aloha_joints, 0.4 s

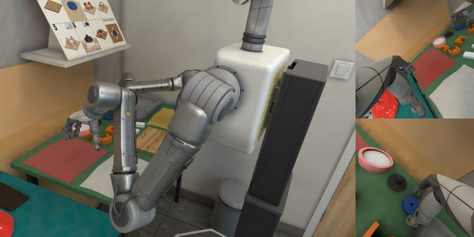R joints 51 31 -55 67 44 -48 25, 801 -171 31, 0 0 -100, 93 36 0, 67, tips 12 9 134, 25 92 135, 7 93 135, -11 43 71. L joints 14 20 -11 143 13 -115 28, 487 263 196, 0 0 -100, -100 0 0, 104, tips 9 10 133, 25 -112 135, 6 -113 135, -11 -113 131. Torso joints 759. Base. Camera -118 771 696, 40 -79 -46, -86 -50 10
[0.243, 0.355, -0.194, 2.502, 0.225, -2.016, 0.486, 1.00, 0.009, 0.010, 0.133, 0.025, -0.112, 0.135, 0.006, -0.113, 0.135, -0.011, -0.113, 0.131, 0.891, 0.537, -0.960, 1.173, 0.774, -0.835, 0.438, 0.65, 0.012, 0.009, 0.134, 0.025, 0.092, 0.135, 0.007, 0.093, 0.135, -0.011, 0.043, 0.071, 0.759, 0.000, 0.000, 0.000]

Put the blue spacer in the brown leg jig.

[0.243, 0.355, -0.194, 2.502, 0.225, -2.016, 0.486, 1.00, 0.009, 0.010, 0.133, 0.025, -0.112, 0.135, 0.006, -0.113, 0.135, -0.011, -0.113, 0.131, 0.885, 0.524, -0.963, 1.146, 0.771, -0.815, 0.429, 0.65, 0.011, 0.009, 0.134, 0.026, 0.092, 0.135, 0.006, 0.092, 0.135, -0.010, 0.043, 0.071, 0.759, 0.000, 0.000, 0.000]
